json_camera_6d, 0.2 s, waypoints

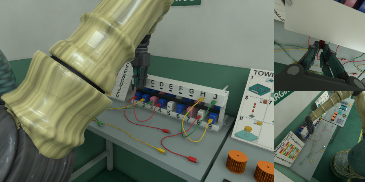R 15 -41 926, -2 94 33, 80 22 -56, 15. Base. Camera 435, 2 -94 -34
{"arm": {"position": [0.015, -0.041, 0.926], "rotation": [0.597, -0.254, 0.761, 0.802, 0.216, -0.558], "gripper": 0.015}, "base": [0.000, 0.000, 0.000]}

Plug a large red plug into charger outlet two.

{"arm": {"position": [0.020, -0.043, 0.931], "rotation": [0.601, -0.260, 0.756, 0.799, 0.218, -0.561], "gripper": 0.008}, "base": [0.000, 0.000, 0.000]}
